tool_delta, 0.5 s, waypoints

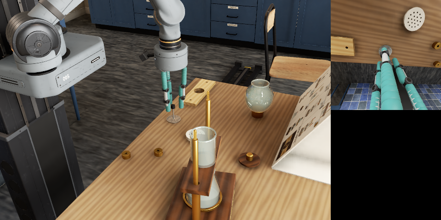R -8 576 979, -1 100 0, 38 0 -93, 37. Camera 638, -3 52 85, 100 6 0

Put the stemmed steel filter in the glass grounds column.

R500500502500500500469
